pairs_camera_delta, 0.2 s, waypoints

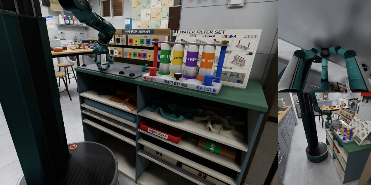R -238 -157 978, -2 94 35, 83 22 -52, 29, tips 0 -21 153, 21 12 153, -20 12 153. Base. Camera 983, 2 -94 -35

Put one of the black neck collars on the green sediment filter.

position x=+0 y=+0 z=+0 rotation rx=+0.1 ry=+0.0 rz=+0.0 grip=-17 thumb thumb_x=+0 thumb_y=+9 thumb_z=-5 index index_x=-12 index_y=-7 index_z=-6 middle middle_x=+11 middle_y=-6 middle_z=-6 | base forward=+0 left=+0 turn_left=+0.0
